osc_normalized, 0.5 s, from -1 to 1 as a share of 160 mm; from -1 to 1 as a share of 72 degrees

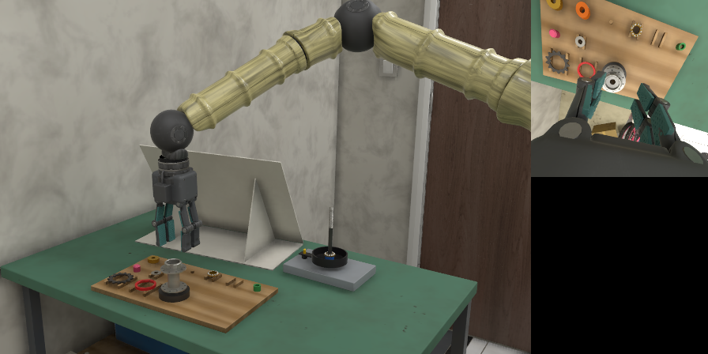R 839 -333 148, -2 0 -100, -88 48 1, 54. Base. Camera 602 861 614, 4 -96 -27, -100 -4 0

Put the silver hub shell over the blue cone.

[0.082, 0.015, -0.054, 0.007, -0.007, 0.000, 0.04, 0.000, 0.000, 0.000]
